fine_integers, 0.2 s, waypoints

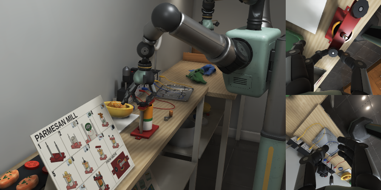R 456 -499 321, 0 0 -100, -90 44 0, 24, tips 0 -22 144, 23 20 146, 0 20 146, -23 19 146. L 422 300 166, 0 1 -100, -85 -53 -1, 22, tips 0 20 145, 23 -79 145, 0 -20 146, -23 -86 142. Base. Camera -343 1678 697, 46 -83 -30, -87 -50 5
45631,-49912,32054,-16590,26605,20,2372,0,-2151,14448,2303,1953,14607,0,1990,14641,-2303,1934,14647,42183,29956,16558,-27443,15151,11,2185,0,2002,14455,2303,-7863,14451,0,-1954,14593,-2303,-8636,14166,0,0,0

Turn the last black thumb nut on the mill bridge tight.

45602,-49901,32058,-16590,26601,29,2384,0,-2138,14442,2303,1876,14611,0,1981,14688,-2303,1879,14648,42079,30043,16614,-27487,15092,37,696,0,1069,14122,2303,-7844,14458,0,-538,14090,-2303,-8708,14120,19,1,1
